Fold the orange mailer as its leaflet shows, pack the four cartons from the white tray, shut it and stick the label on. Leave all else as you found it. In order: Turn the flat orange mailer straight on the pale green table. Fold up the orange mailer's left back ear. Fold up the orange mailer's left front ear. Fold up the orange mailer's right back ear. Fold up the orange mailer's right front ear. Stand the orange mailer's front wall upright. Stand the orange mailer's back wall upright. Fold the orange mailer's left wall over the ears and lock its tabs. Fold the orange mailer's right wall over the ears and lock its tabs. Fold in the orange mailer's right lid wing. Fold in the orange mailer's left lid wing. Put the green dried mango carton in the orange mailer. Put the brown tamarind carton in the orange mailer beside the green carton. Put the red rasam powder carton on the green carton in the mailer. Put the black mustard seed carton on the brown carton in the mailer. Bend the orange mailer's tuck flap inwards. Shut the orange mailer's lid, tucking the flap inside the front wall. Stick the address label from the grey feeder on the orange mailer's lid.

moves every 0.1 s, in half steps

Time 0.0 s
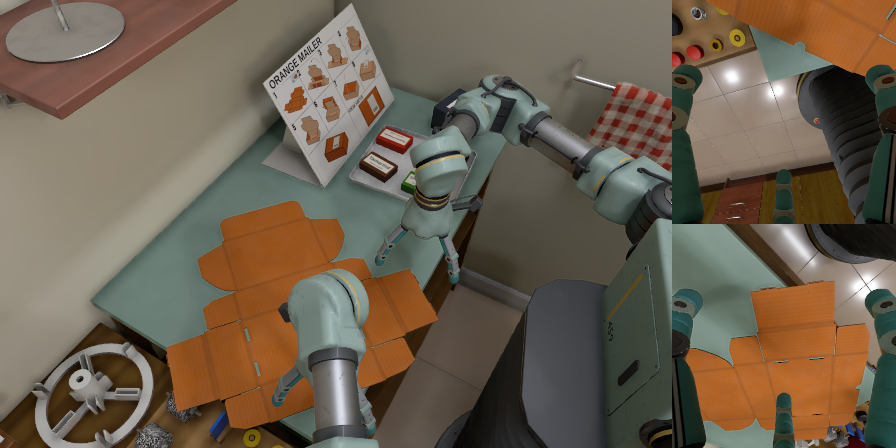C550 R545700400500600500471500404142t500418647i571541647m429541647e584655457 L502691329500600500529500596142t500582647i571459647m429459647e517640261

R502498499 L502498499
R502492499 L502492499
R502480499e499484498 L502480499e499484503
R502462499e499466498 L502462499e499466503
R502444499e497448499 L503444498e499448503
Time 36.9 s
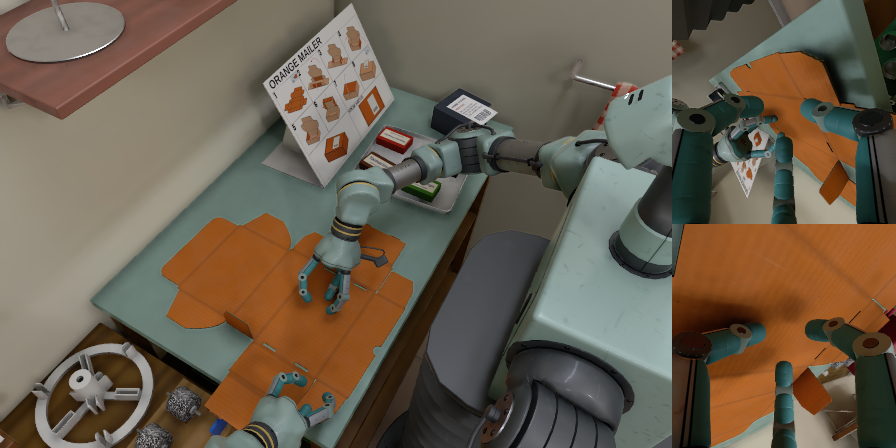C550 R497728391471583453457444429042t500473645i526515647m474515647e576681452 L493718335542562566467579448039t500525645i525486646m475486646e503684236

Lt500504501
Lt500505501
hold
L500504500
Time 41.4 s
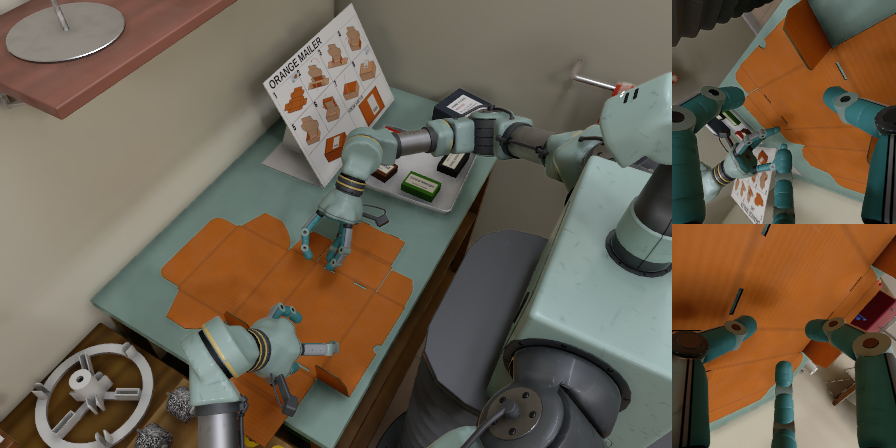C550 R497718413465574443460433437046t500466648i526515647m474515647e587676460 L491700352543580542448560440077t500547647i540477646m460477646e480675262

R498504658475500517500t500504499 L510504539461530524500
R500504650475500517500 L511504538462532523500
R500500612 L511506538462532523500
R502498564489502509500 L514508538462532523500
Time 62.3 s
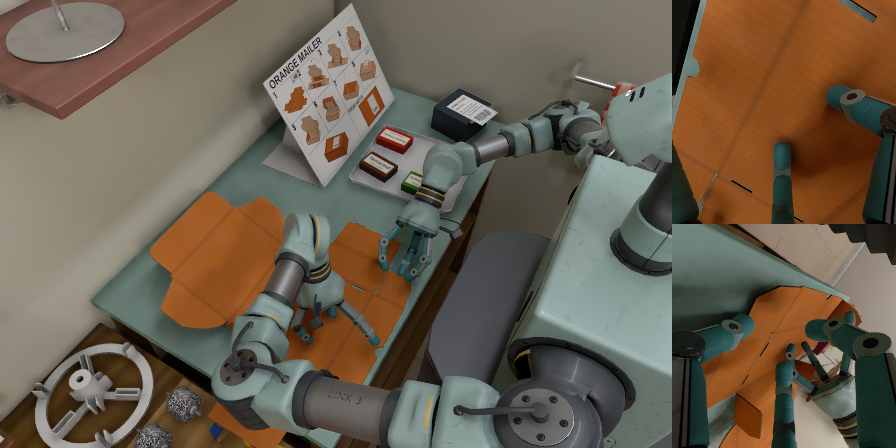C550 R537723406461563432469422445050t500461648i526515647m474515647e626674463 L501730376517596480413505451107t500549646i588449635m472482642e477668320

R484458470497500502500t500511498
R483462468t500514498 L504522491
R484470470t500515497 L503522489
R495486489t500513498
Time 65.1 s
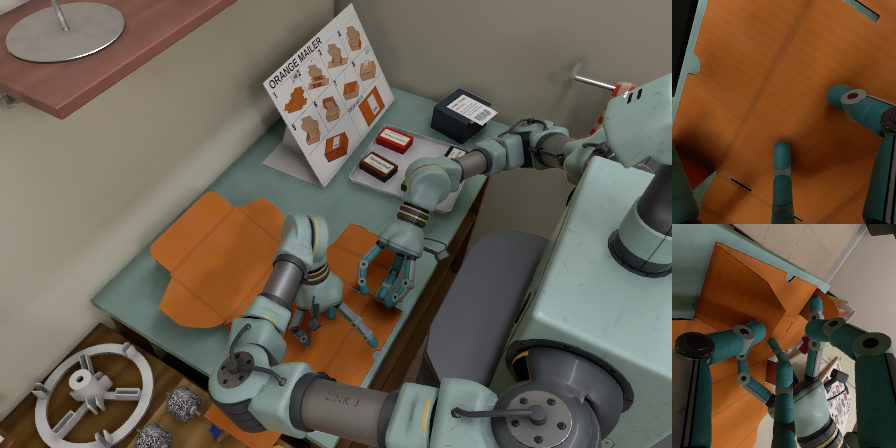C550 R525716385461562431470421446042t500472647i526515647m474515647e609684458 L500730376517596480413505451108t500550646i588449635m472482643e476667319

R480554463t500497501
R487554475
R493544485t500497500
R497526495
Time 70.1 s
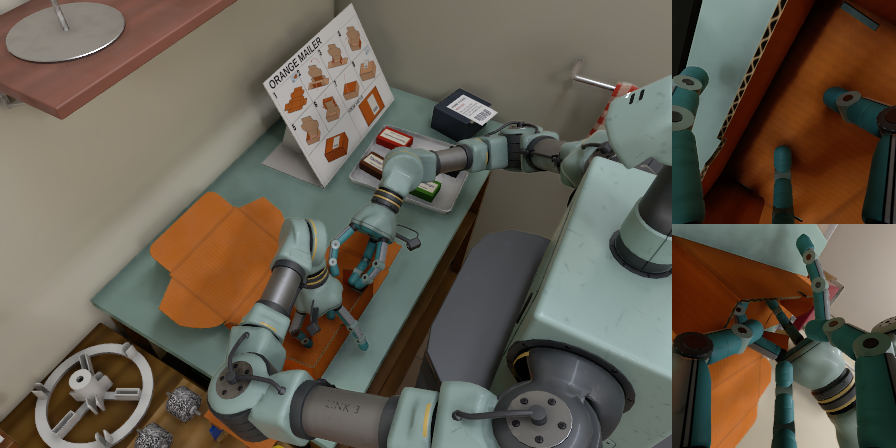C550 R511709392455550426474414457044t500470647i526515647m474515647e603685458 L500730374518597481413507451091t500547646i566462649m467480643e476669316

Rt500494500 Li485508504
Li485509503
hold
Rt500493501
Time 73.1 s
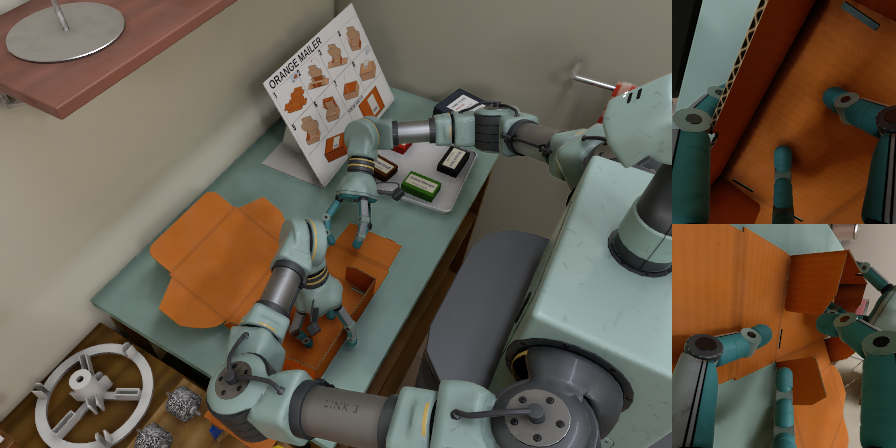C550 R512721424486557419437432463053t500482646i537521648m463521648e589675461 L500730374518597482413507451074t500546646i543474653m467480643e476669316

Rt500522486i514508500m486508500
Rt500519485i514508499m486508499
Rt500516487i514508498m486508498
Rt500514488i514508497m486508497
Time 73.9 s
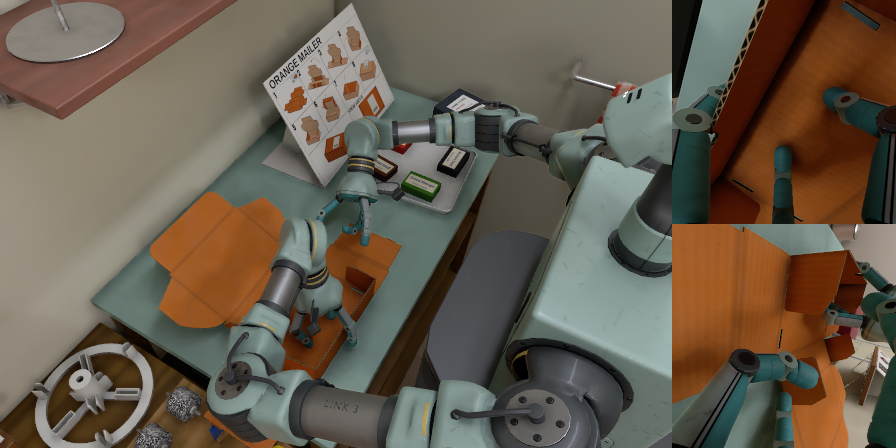C550 R512721424486557419437432463106t500523615i569540644m431540644e589675461 L500730374518597482413507451074t500546646i543474653m467480643e476669316

Rt500504493i514508493m486508493
Rt500501495i512507493m488507493
R499500498t500500497i509505495m491505495
R495508496t500500497i507504496m493504496
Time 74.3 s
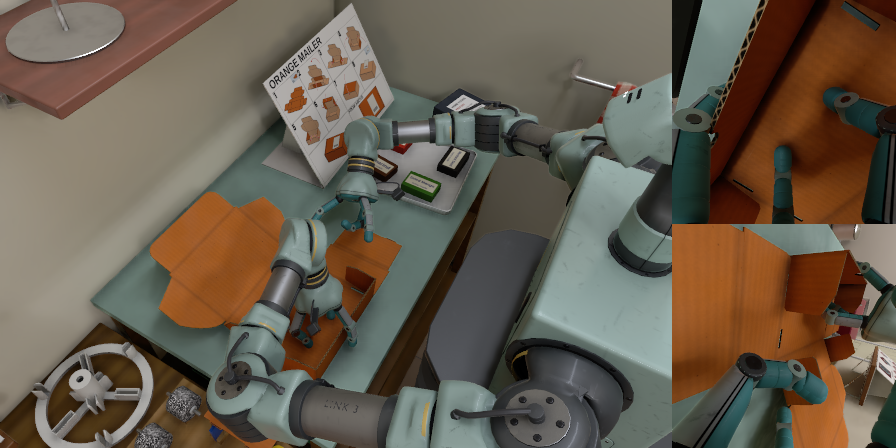C550 R512721424486557419437432463131t500527605i584548636m416548636e589675461 L500730374518597482413507451074t500546646i543474653m467480643e476669316

R490520492499500498500t500500496i505503497m495503497
R488528488498500497500t500501495i505503496m495503497
R484534486t500501497i505503496m495502497
R486534485500500496500t500501500m496502497
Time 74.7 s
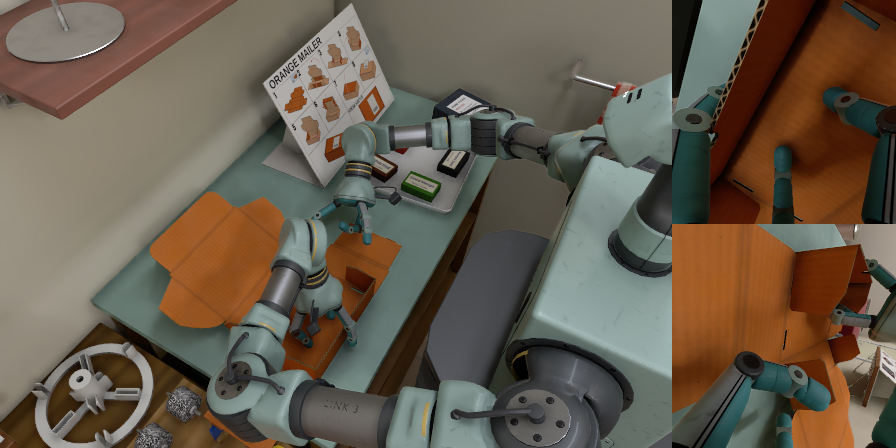C550 R510725423486556419436432464140t500528601i589551633m410552633e586676460 L500730374518597482413507451074t500546646i543474653m467480643e476669316

R485534483500500496500t500501502i504502497m496502497
R484530482500500496500i504502497m496502497
R481526476498500497500t500500501i504502497m496502497
R479518473i504502497m496502497
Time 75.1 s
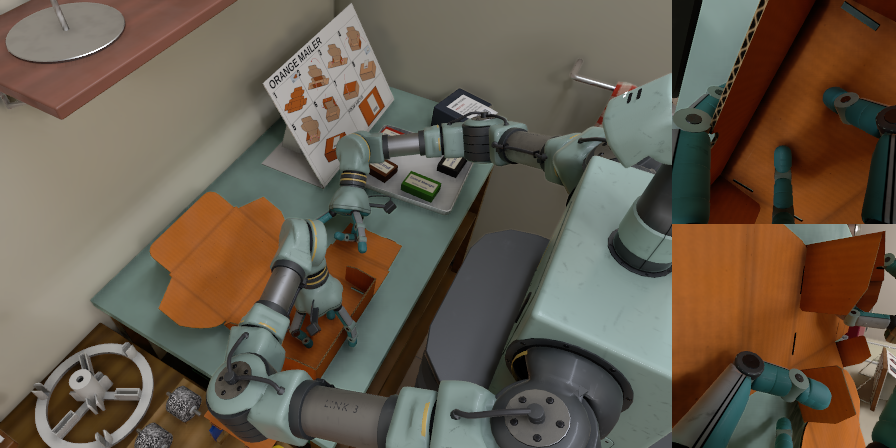C550 R508730420487556418435433464142t500529603i592553631m406554630e582678457 L500730374518597482413507451074t500546646i543474653m467480643e476669316

R479512469t500500501i504502497m496502497
R479506466t500500503i504502497m497502497
R481504465t500500503i503502497
R492500467504500507500t500500503
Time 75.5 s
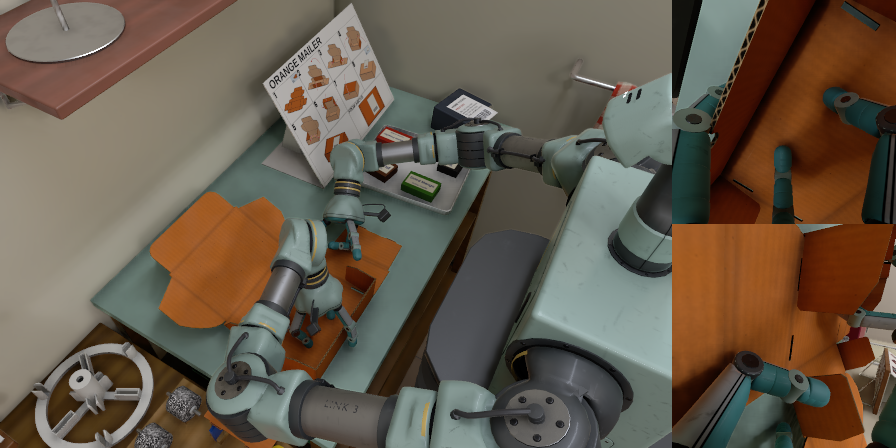C550 R505732416488556418435433464142t500529605i597556627m403556627e579680455 L500730374518597482413507451074t500546646i543474653m467480643e476669316

R506498471509498515500t500500501
R517496473512498520500
R523494477515498524500t500500499
R524496478516498526500m499502499
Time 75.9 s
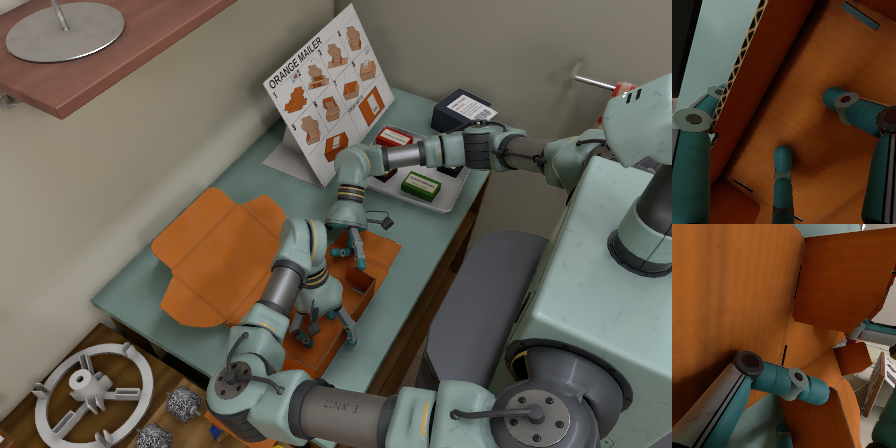C550 R506732412484559421441430460142t500529606i597556627m403555627e584682456 L500730374518597482413507451074t500546646i543474653m468480643e476669316

R524496478518498529500m499503498
R521498480519498535500m500503499
R516498483521498539500m503503501
R509500485522500540500m501504499
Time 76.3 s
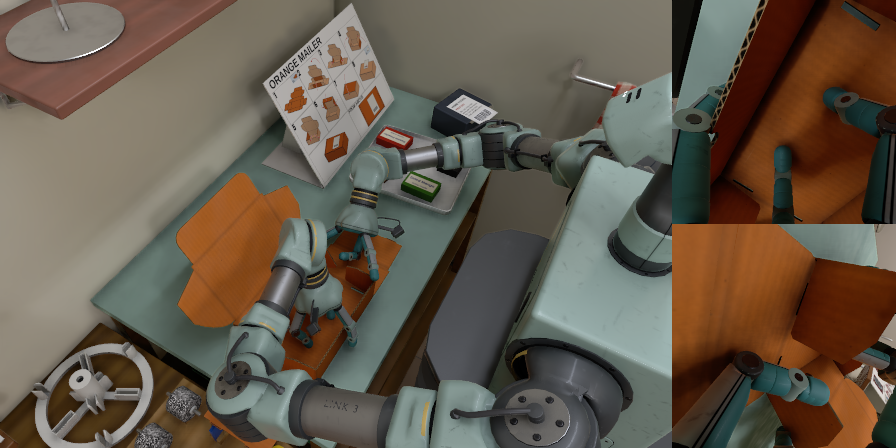C550 R509732410474563427452426453142t500529605i597556627m400557625e594683457 L500730374518597481413507451074t500546646i543474653m468480643e476669316

R503498486524500539500m502505499
R501502486521500534500m502506498
R498510485518500529500i502500499m503505500
R496516486512500520500i502501498m502505499
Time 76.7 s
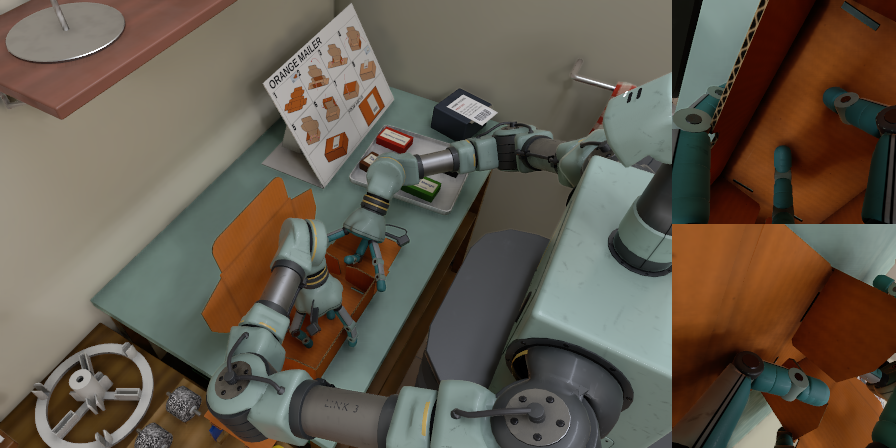C550 R509733409461564434465423446142t500529605i598556627m400558624e601685457 L500730374518597481413507451074t500546646i543474653m468480643e476669316

R496522486509498515500t500500499i500500499m501504498
R497518488t500500502i499500501m502503500
Rt500499505m501501500
R497516488t500497508m500501499
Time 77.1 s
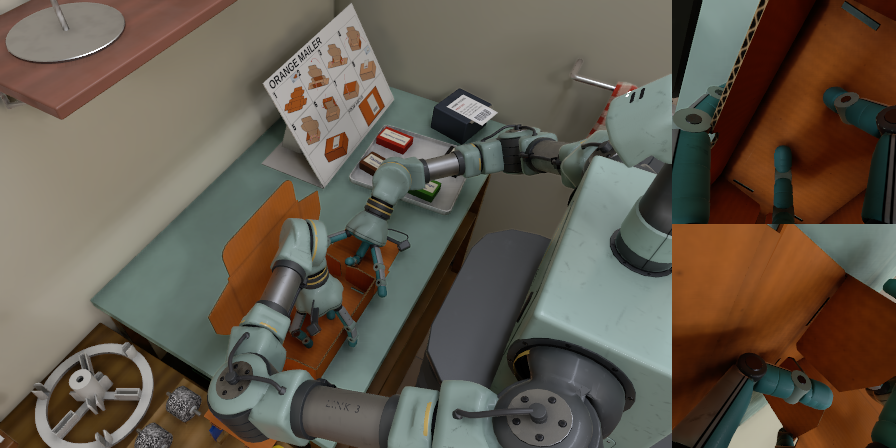C550 R509734409457564437469424443142t500531604i598557626m400559624e603686457 L501730374518597482413507451074t500547646i543474653m467480643e476669316

Rt500494510m499500499
Rt500492512m498499499
Rt500490512i500500499
hold
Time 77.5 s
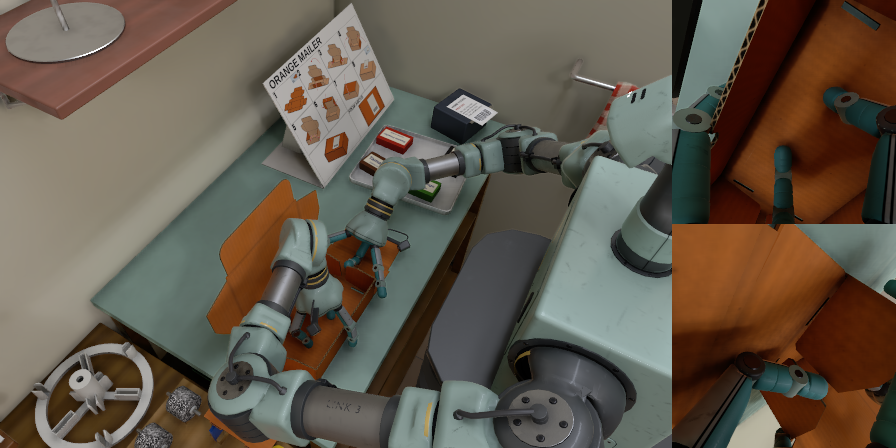C550 R509734409457565438469424442142t500528612i598557627m398556623e603686457 L501730374518597482413507451074t500547646i543474653m467480643e476669316

hold
Rt500502491i495497505m504503501
Ri490494509m505506502
Rm507506503
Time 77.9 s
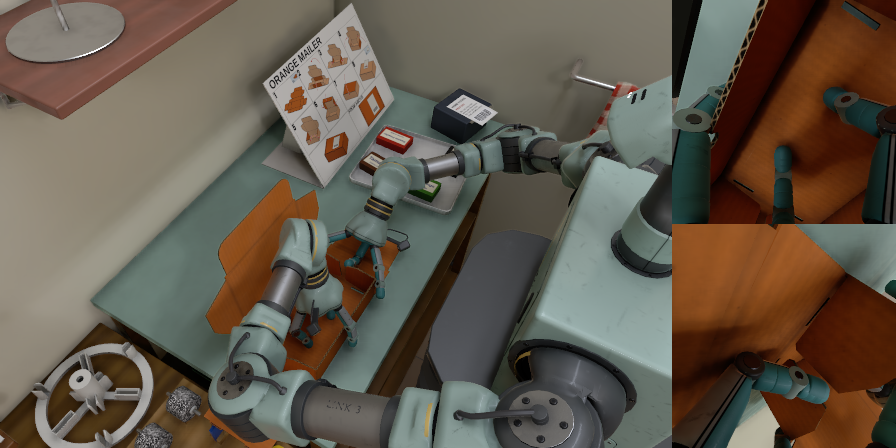C550 R509734409457566438468425442142t500530604i593554631m400557625e602686457 L501730374518597482413507451074t500547646i543474653m467480643e476669316

Ri490494508m508506503
Ri491495507m507504503
Ri492496507m506502504
Rm504498504 Li498501500
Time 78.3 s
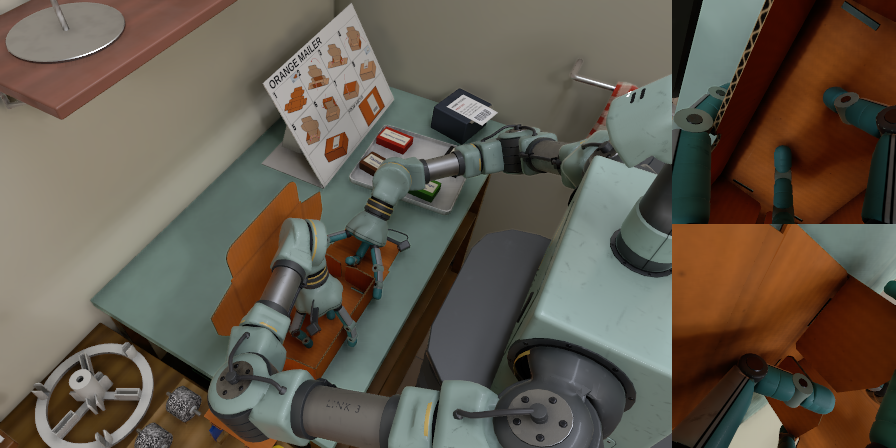C550 R509734409457565437469424443142t500532600i588550636m404560626e603686457 L500730374518597481413507451073t500546646i542475653m468480643e476669316

Li497502500
hold
hold
L502492492i500500499m496498502
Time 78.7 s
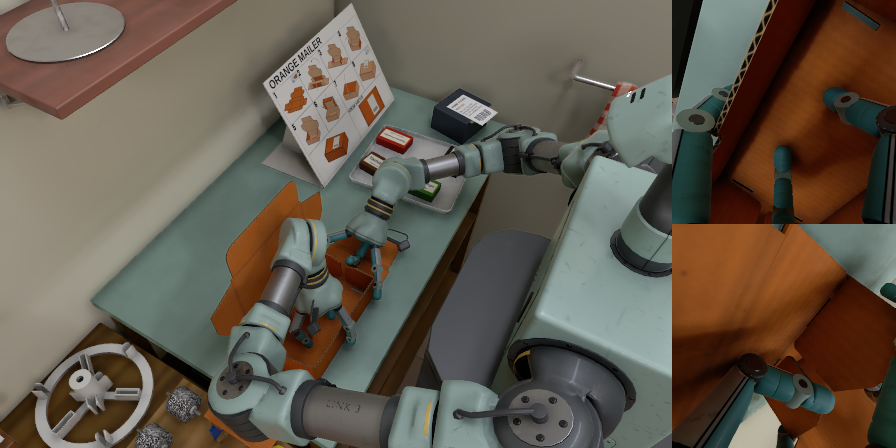C550 R509734409457564437470424443142t500531600i588550637m403558626e603686457 L500730374518597481413507451071t500546646i540476653m468480643e476669316

L502460492i501499500m501500500
L502428492t500502500i503498501m499499500
Rm501497502 L501400495t500506500i509495501m495497500
Rm501494503 L502388496t500510500i516491498m485492502
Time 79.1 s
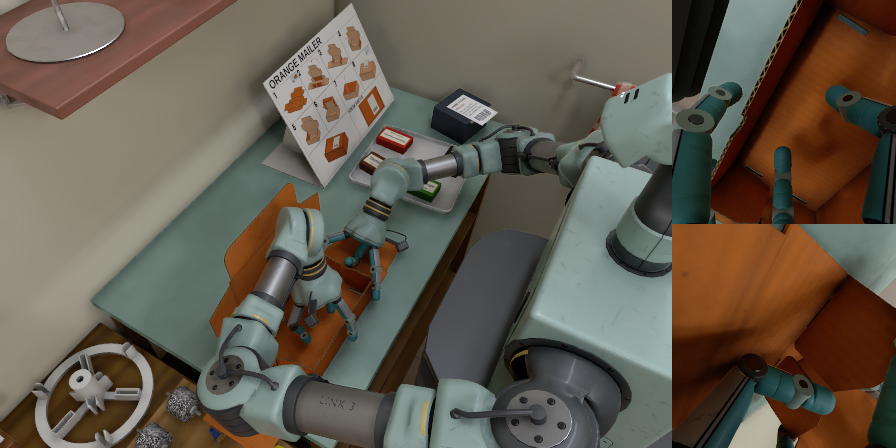C550 R508734408457564437470424443142t500532600i588550637m403557627e602686457 L500720373519596480413508451080t500550647i545473654m465478643e474664316

Rm501492504 L502394496i517491495m485493503
Rm502494504 L501420497i514493494m489495502
Rm503498504 Li508496495m495498501
Rm506503503 Li503498497
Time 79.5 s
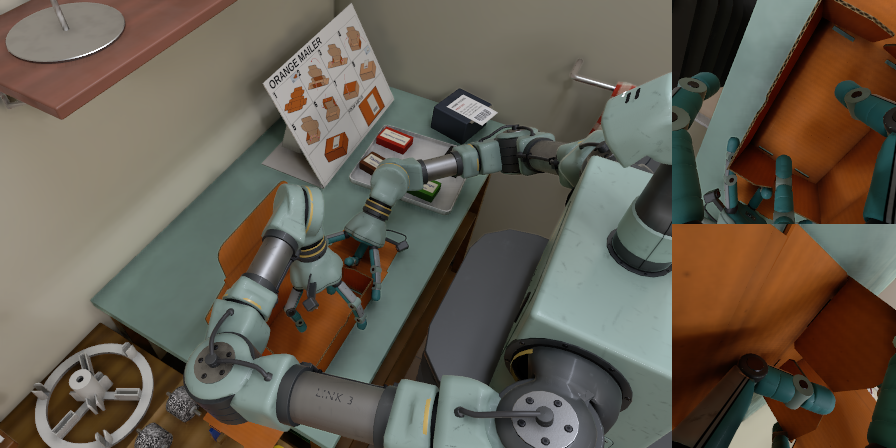C550 R508734408457565437471424442142t500532600i587549637m401552627e602686457 L501709373520596480413507451106t500557647i560465648m451472646e472656317

L501492497i499500498
Li497502499
Rm501504499 Li496503499
Rm501507498 Li495503500
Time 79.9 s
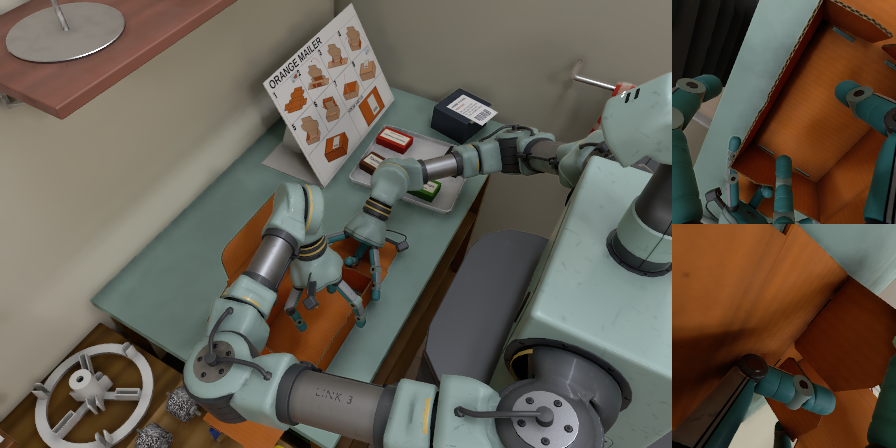C550 R508734408457564437470424443142t500532600i587549637m403553628e602686457 L501708373520596480413508451103t500557647i557467647m451472646e471655317

Rm502509498 Li495503500
Rm503509498 Li494503500
Rm504507500 L496494493t500499500i497502500m504503500
Rm505503503 L477474470503496498500t500491500i492505500m511506500
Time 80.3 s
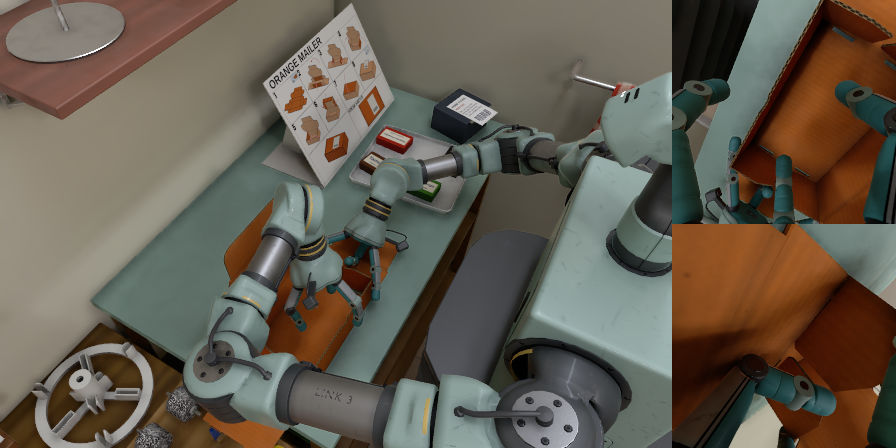C550 R508734408458565437470424443142t500532599i587549637m402560625e602686457 L501708373520596480413508452098t500557647i551470647m453473646e471655317

L454452444509490495500t500490500i490506500m511506500
L437444428520480490500i490506500m511506500
L432450422532472483500t500495500i490506500m510506500
L435466427539468479500t500490500i490506500m510506500e496544343
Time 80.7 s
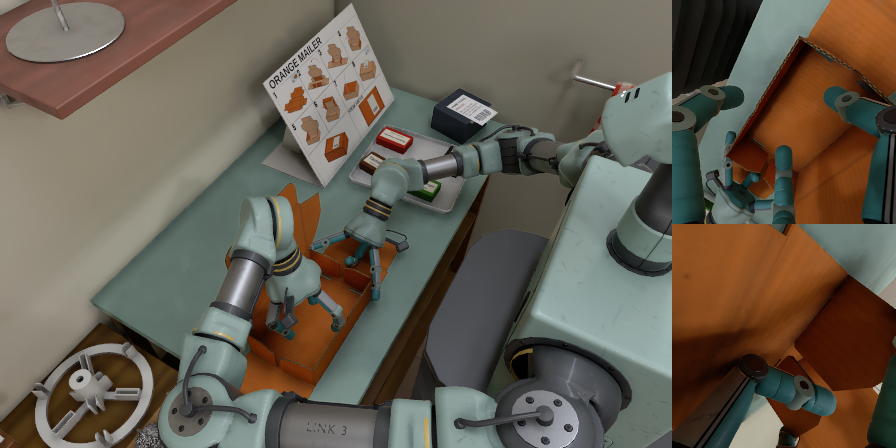C550 R508734408457564437470424443142t500532599i587549637m402560625e602686457 L492701364527596492419518444072t500546647i540477647m466480646e468653303

L439478434544464476500t500489500i490506500m510506500e510556344
L445484440544464476500t500488500i489506500m504502500e523560353
L446488442546464476500i491505500m504502500
L446488442546464476500t500495500i495503500
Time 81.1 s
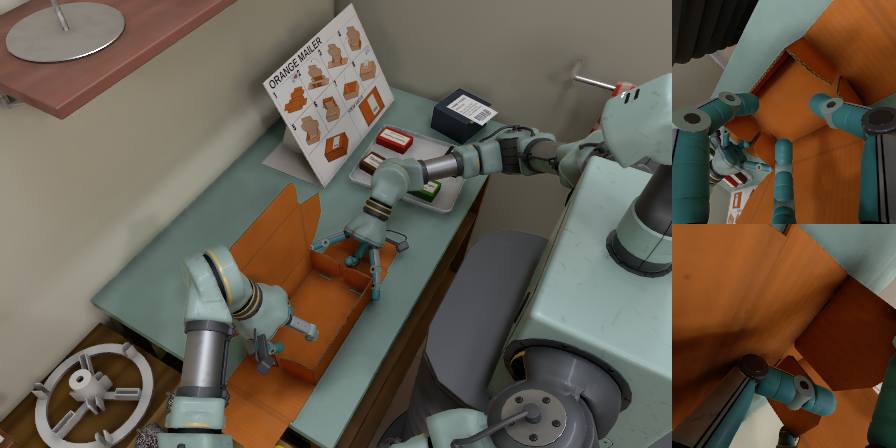C550 R508734408457564437470424443142t500532599i587549637m402560625e603686457 L484698356538590520434541438049t500533647i528484647m473484646e470662279

L446490442546464476500t500498499i497501499m503502499
L447490443544464476500t500490497i489506496m511507496
L446492442544464476500t500496499i495503499m503502499
L442500435544464476500t500492498i489506496m509505497
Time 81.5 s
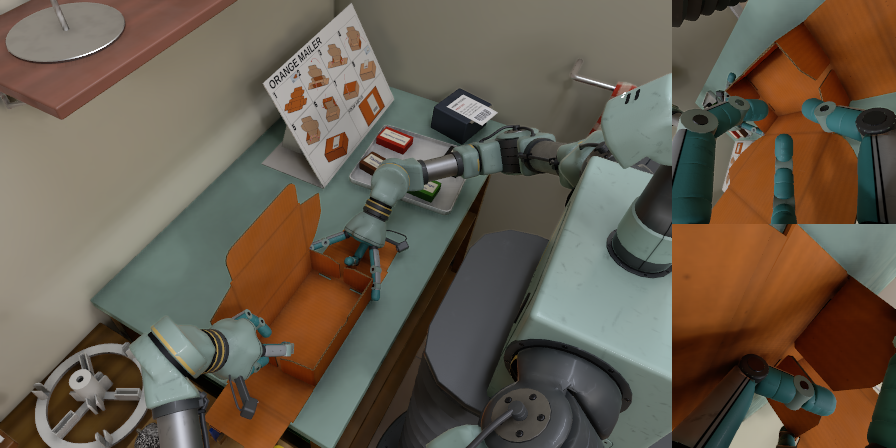C550 R508734408457564437470424443142t500532599i587549637m402560625e603686457 L476697348542577548452564439034t500527645i521488645m479488644e477669260

L438512425545466477500t500503502i505497502m495497503
L435538416536472483500
L437562408523480488500i507496503
L439582404
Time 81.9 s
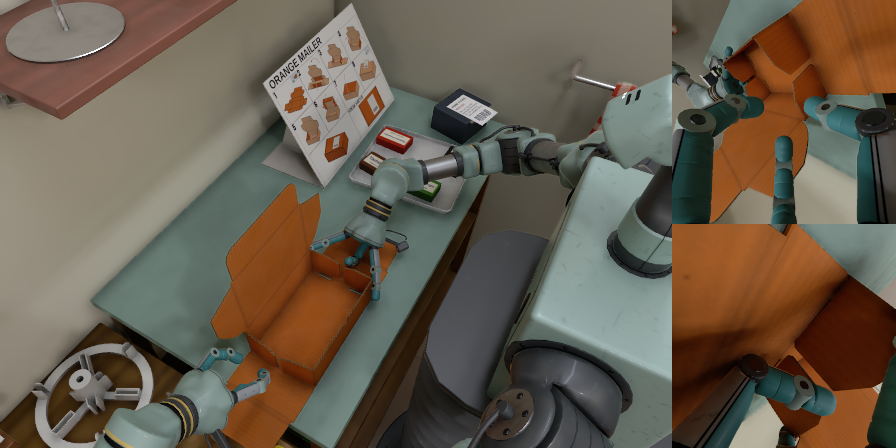C550 R508734408457564437470424443142t500532599i587549637m402560625e603686457 L466702336541563566467578446042t500529647i525485647m475486647e487674246

L444594408505494497500
L454608420
L466614436
L481590460
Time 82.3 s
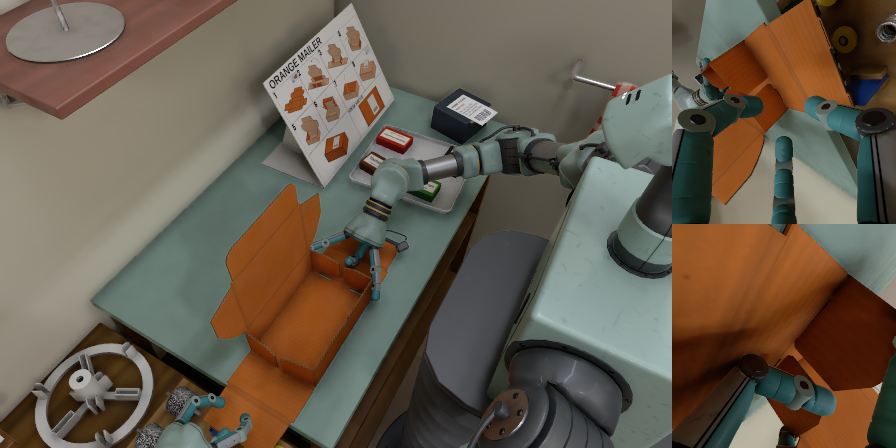C550 R508734408457564437470424443142t500532599i587549637m403560625e603686457 L459718325541561568469579447043t500529647i525485647m475486647e490675242

hold
L498522492
L501506497
hold
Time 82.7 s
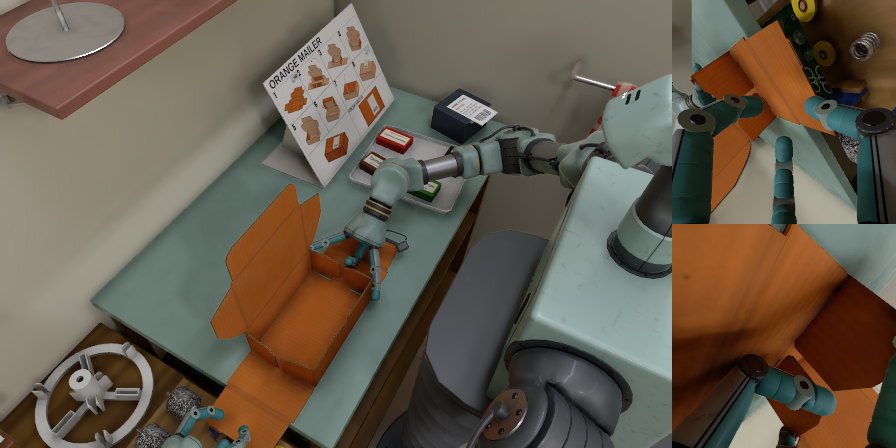C550 R508734408457564437470424443142t500532599i587549637m403560625e603686457 L458723323540561568469579447043t500529647i525485647m475486647e491677242

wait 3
L501498502
hold
hold
L503516501t500508500i507496500m493496500
L504534500t500509500i508496500m492495500
L511542510
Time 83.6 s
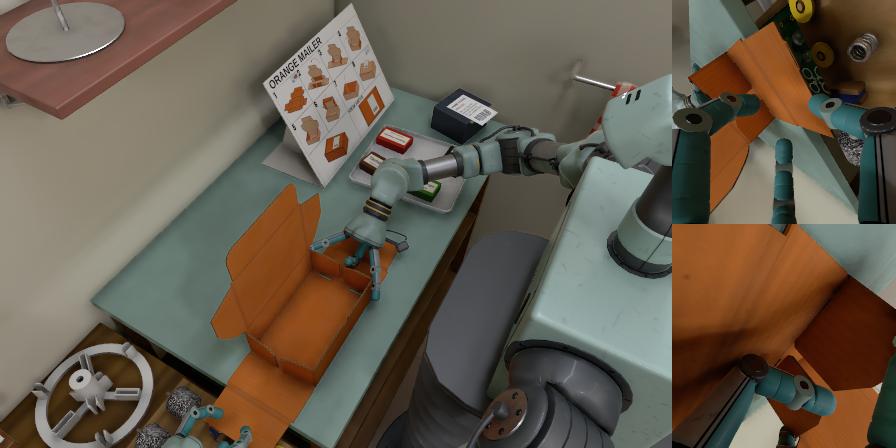C550 R508734408457564437470424443142t500532599i587549637m403560625e603686457 L458725323540561568469579447053t500535647i530483647m470483647e491678243

L518536522
L524518535
L527502544e508524516
L525480541
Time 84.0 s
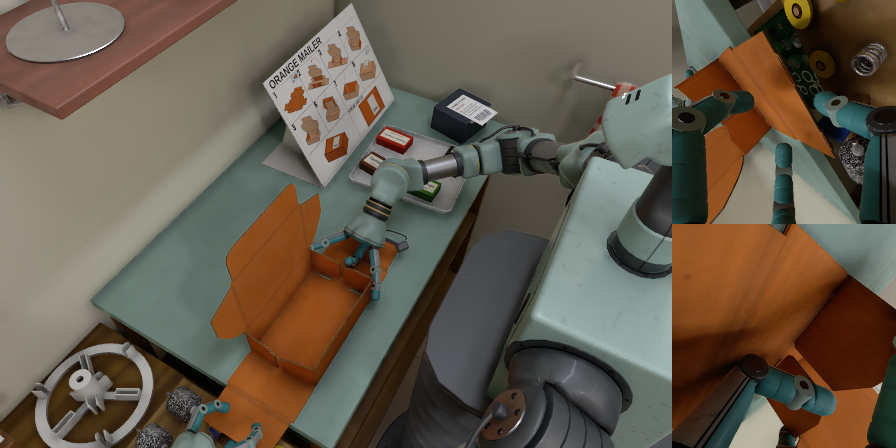C550 R508734408457564437470424443142t500532599i587549637m403560625e603686457 L461729327540561568469579447061t500538647i533481647m467481647e492681245

L522464536
L520460530
L519462531
L520468532
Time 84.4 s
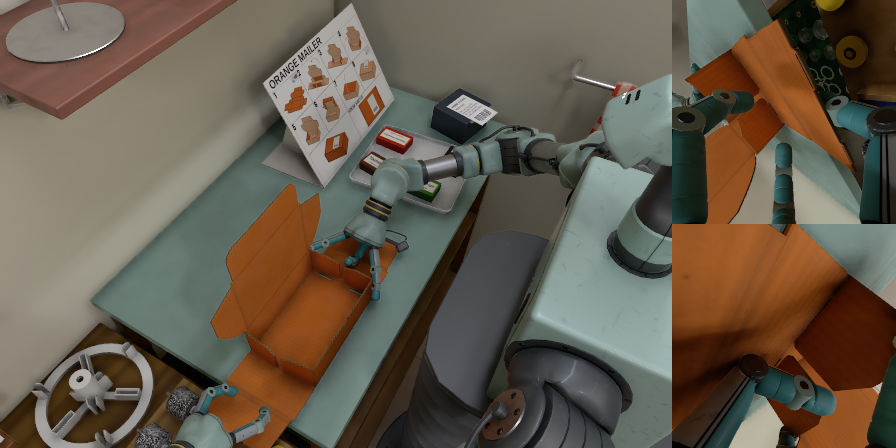C550 R508734408457564437470424443142t500532599i587549637m403560625e603686457 L464725332540562568469579447061t500539647i533481647m467481647e492682246

L522468536
L523456533502498499500
L521438531503500498500
L520420532507500496500
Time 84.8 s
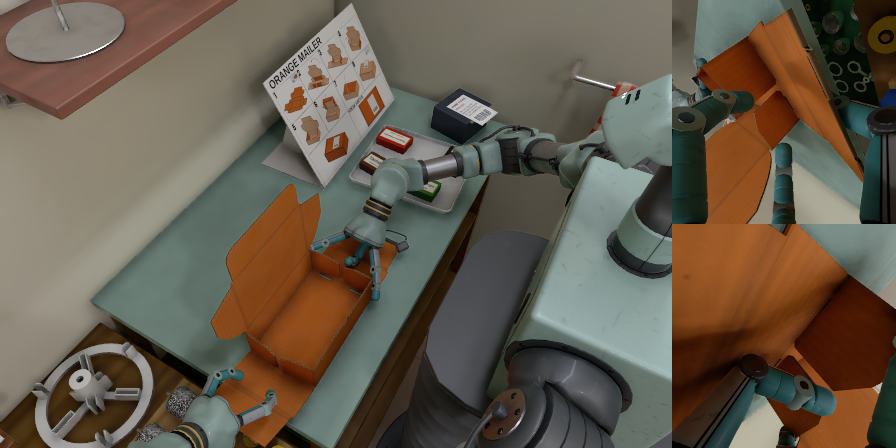C550 R508734408457564437470424443142t500532599i587549637m403560625e603686457 L467719338540561568469579447062t500540647i533481647m467481647e492682246

L522410536509500495500
L527410544510500494500
L532416553512500493500t500498499
L539424563513500494500t500497499
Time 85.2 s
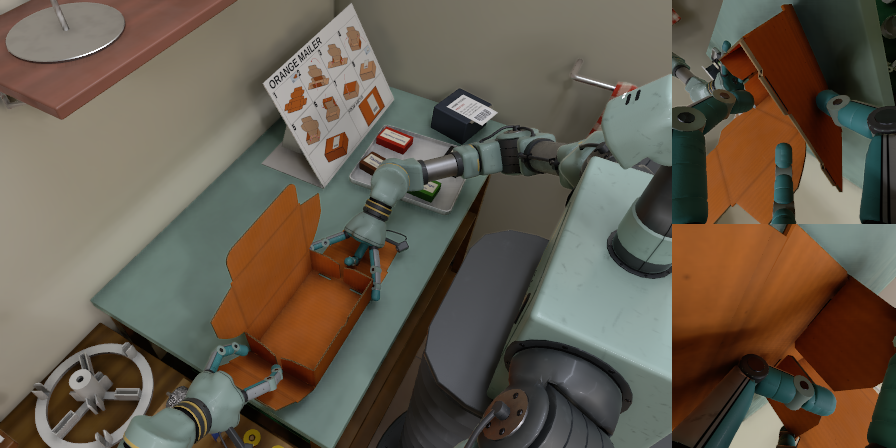C550 R508734408457564437470424443142t500532599i588549637m403560625e603686457 L470706344542557571472582451062t500540647i533481647m467481647e490680248

L544434572512500493500
L547448577510500494500
L547464577509500495500e495534557
L544484572t500497500
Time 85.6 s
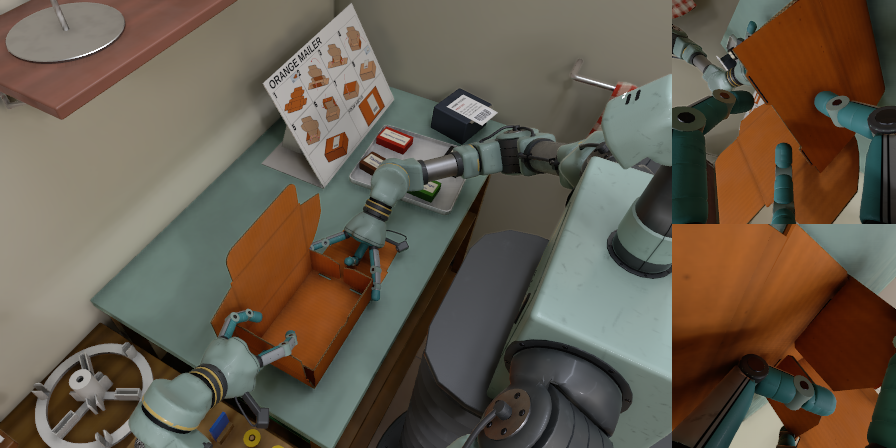C550 R508734408457564437470424443142t500532599i588549637m403560625e603686457 L477697355544552574474586455061t500539646i533481647m467481647e488683254

L539502563
L526512543
L515516521
L503522501498500501500
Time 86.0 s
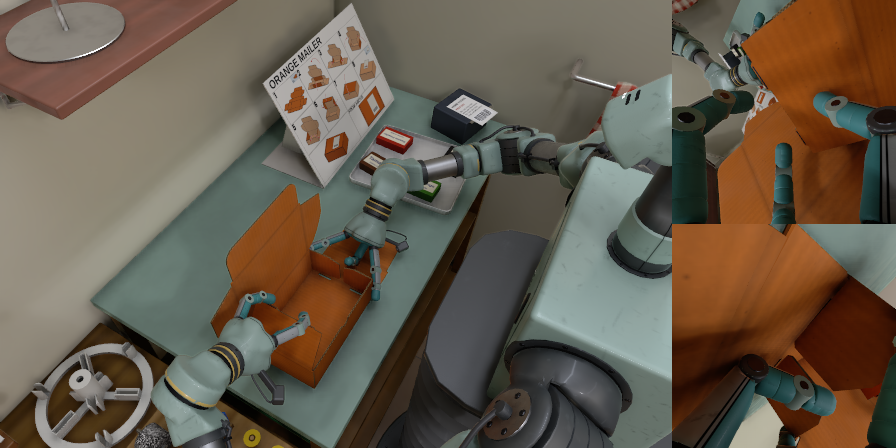C550 R508734408457564437470424443142t500532599i588549637m403560625e603686457 L481698363544551575475586456060t500538646i533481647m467481647e489687260

L495530484495500503500t500499500
L488538472490500506500t500501500
L484542465485500509500t500504501
L487546475478500514500t500505501
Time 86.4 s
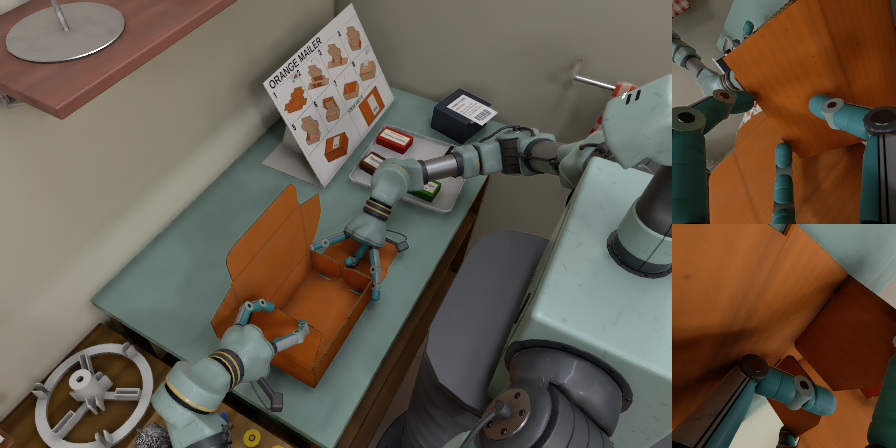C550 R508734408457564437470424443142t500532599i588549637m403560625e603686457 L480702360542554572472584453058t500534646i533481647m467481647e489687258

L495548489468500517500t500505501
L505544504461500521500t500502500
L511538514456500524500
L514532519455500525500m499502500
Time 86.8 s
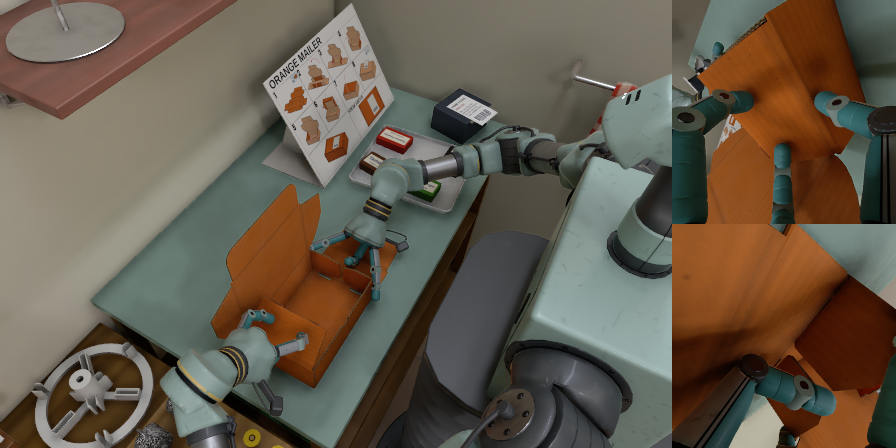C550 R508734408457564437470424443142t500532599i588549637m403560625e603686457 L479710359536570562465571440062t500539646i533481647m467479647e486683260

L512526520453500526500m499502499
L511522519454500528500m499503499
L509522515454500528500t500499500
L509522515456500527500m500502500
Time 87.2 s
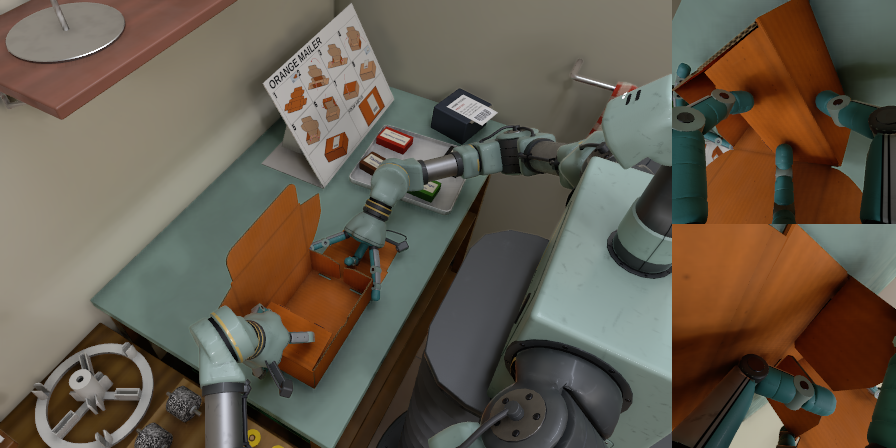C550 R508734408457564437470424443142t500532599i588549637m403560625e603686457 L481714361525587542456549425062t500540646i533481647m466481646e479678269

L508526514456500527500t500498500
L508534514453500526500
L509542511453500526500
L508556509453500526500t500497500
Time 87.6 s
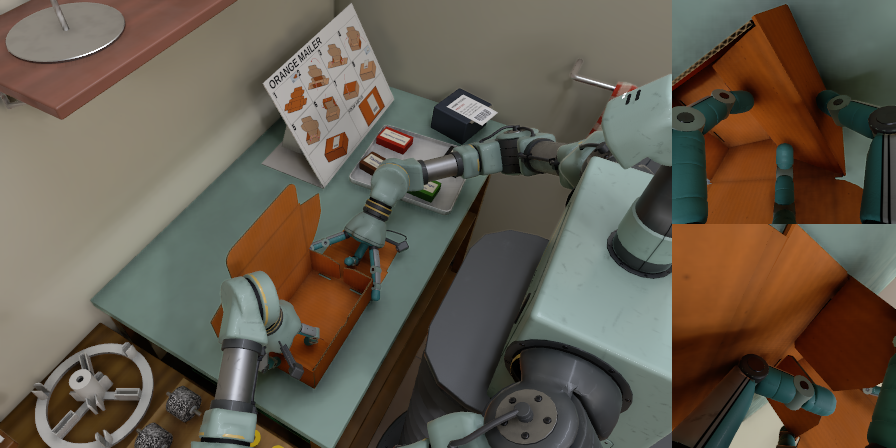C550 R508734408457564437470424443142t500532599i588549637m403560625e603686457 L481719363512597520451524416062t500540647i533481647m467482646e474673281

L505568504457500526500m500500501e484472589
L495560489468502520500t500496500e486470553
L484542470e487468513
L478518460491500505500t500496500e489472481
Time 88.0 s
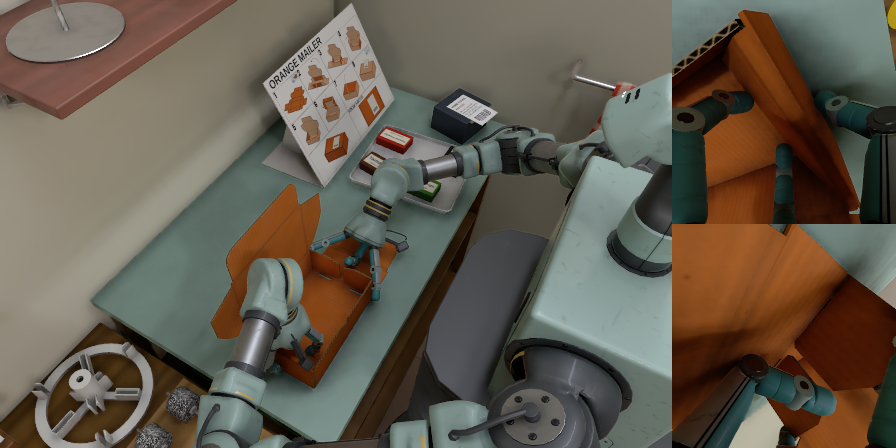C550 R508734408457564436470423443142t500532599i588549637m403561625e602686457 L481728362501600502449502414061t500538647i533480647m466481647e471668291

L477500458t500499500e492478467
L483494468t500501500
Lt500502500
hold
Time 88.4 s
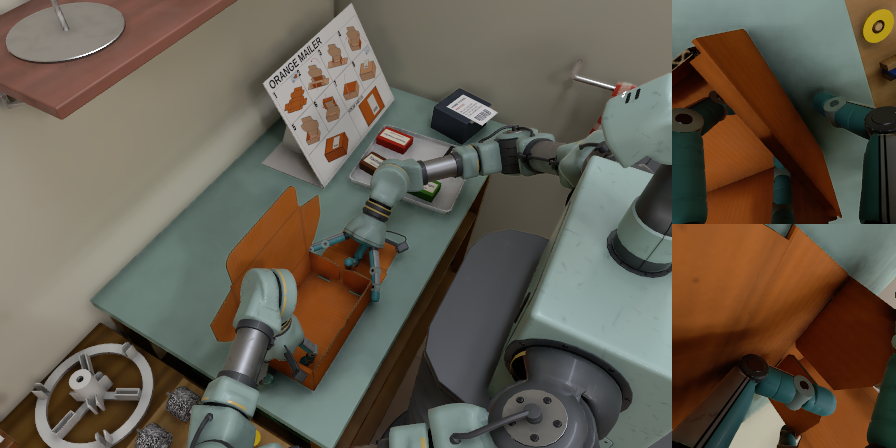C550 R508734407457564437470424443142t500532599i586548638m404561626e602686457 L478728357500600500449500414063t500537647i534478647m467478647e470666287

Ri497499502m494493498 Li499505499m500504499
Ri498500501 Lm500505499
Rm494494497 Li499505499m500505499
Rm496500496 L498496497i499506499m500505499
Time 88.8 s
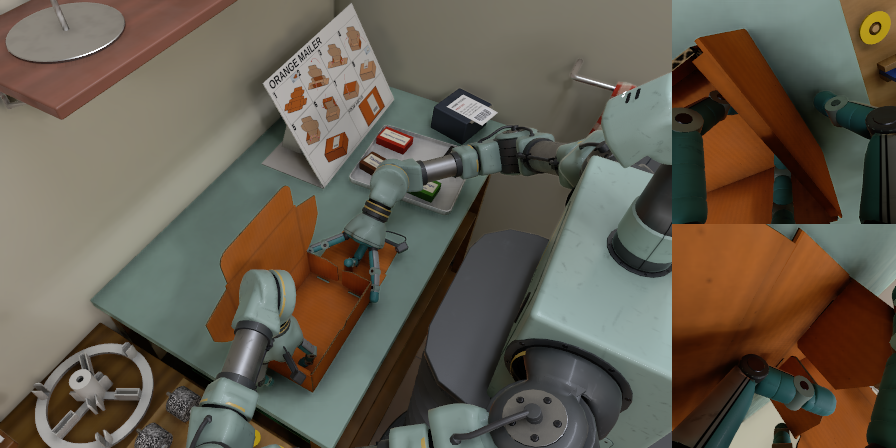C550 R508734407458565437470424442142t500532599i585548639m400553627e602686457 L478728356500600500449500414063t500538647i534478647m466479647e470666286

Rm498504495 L494496490m500506499
Ri499500500m498505495 L491494482i499506499
L490496480
Li499508499m501507500
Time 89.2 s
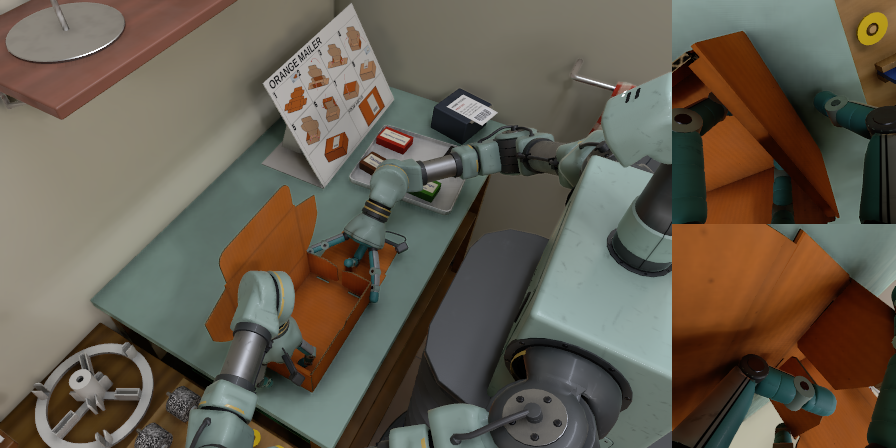C550 R508734407458565437471424442142t500532599i584548639m401555627e602686457 L477728356500600501449500414064t500538647i533477647m466478647e470665285

Lm501509500
Rm497504495 L495496491i499510499
Li499511499m502510499
Rm498505496 Li499511499
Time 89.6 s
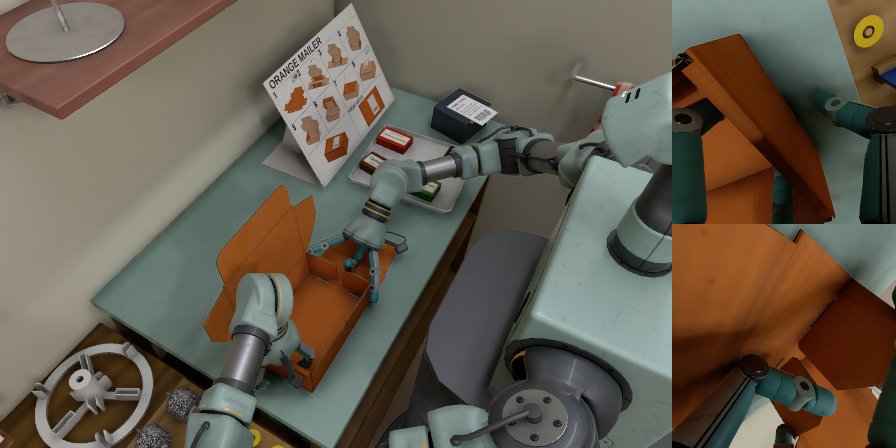C550 R508734407458565437471424442142t500532599i584548639m401557626e602686457 L477728355500600501449501414063t500538647i534478647m466478647e470665284

Rm499504497 Li499511499m502510499
Rm500502499 Li499511499m502510498
Rm501499501
hold
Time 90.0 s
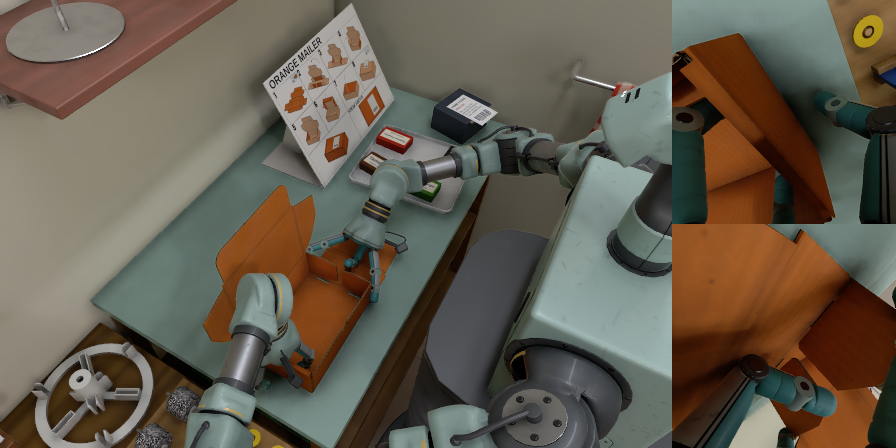C550 R508734407458565437471424442142t500532599i585548639m400560624e602686457 L477728355500600501449500414062t500538647i534480647m467481647e470665284

Li498510498
hold
L498494497502498503500t500507500i504507499m495505499
L503486505506496510500t500509500i507504499m492503499
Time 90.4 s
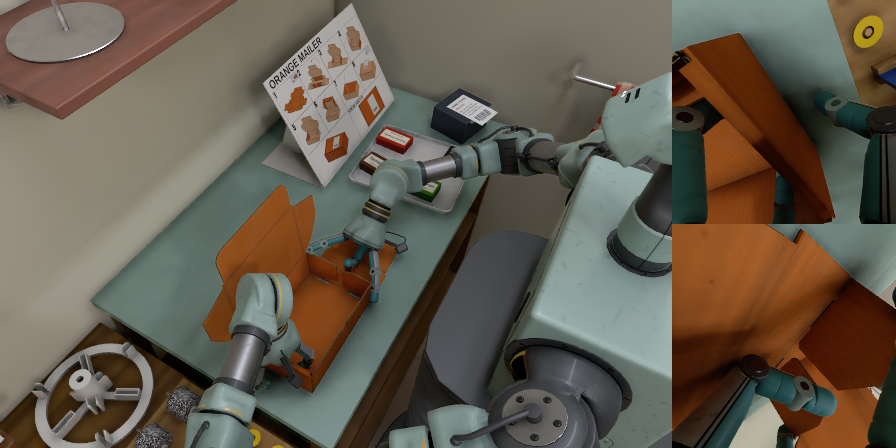C550 R508734407457565437471424442142t500532599i585548639m402558626e602686456 L477728355500600501449500414062t500539647i534481647m466481647e470665284

L507476512512494520500i508503499m491502499
L512462516519490531500i507502499m492501499
L512450516524490539500i506501500m494500500
Rm502497503 L506440510526488543500m496499500e488466491
